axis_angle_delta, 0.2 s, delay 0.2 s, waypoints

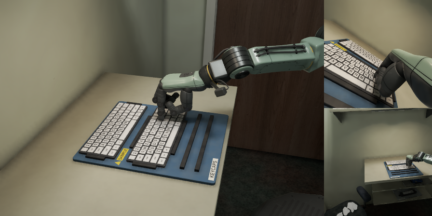R 445 444 30, 29 19 -94, 87 35 34, 0, tips 27 53 97, 23 59 149, 8 52 90, -13 48 80. Base. Camera -91 1157 537, 53 -70 -47, -80 -61 0

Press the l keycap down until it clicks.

position: -1.9 0.5 0.6; rotation: -0.80 0.59 -0.03 0.7; thumb: 0.0 0.1 0.0; index: 0.1 -0.2 0.0; middle: 0.0 0.1 0.0; ring: 0.0 0.0 0.0
base: 0.1 0.0 0.0
